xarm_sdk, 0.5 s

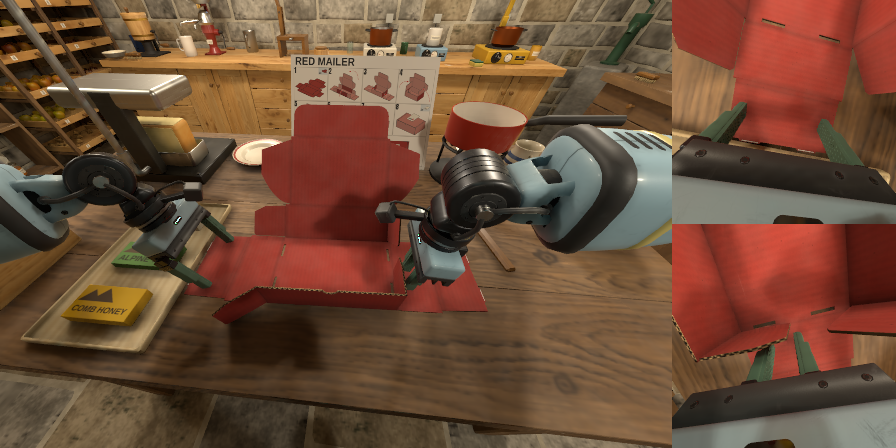R 443 -135 24, 5 14 -99, 100 -7 4, 28. L 486 241 18, -3 -43 -90, -100 6 0, 99. Base. Head 0 46. Camera 223 -1 390, 69 0 -72, 0 -100 0
right.set_servo_cartesian([443.4, -134.8, 24.4, 177.7, -8.0, 86.5])
right.set_gripper_position(213)
left.set_servo_cartesian([485.8, 241.4, 17.5, -180.0, -25.3, -93.5])
left.set_gripper_position(766)
base.move(0.0, 0.0, 0.0)
head.move(0.1, 46.1)

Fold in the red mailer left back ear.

right.set_servo_cartesian([452.3, -156.7, 34.3, 179.2, -15.9, 86.7])
right.set_gripper_position(648)
left.set_servo_cartesian([485.1, 241.3, 2.9, -180.6, -24.8, -92.5])
left.set_gripper_position(771)
head.move(0.2, 46.2)
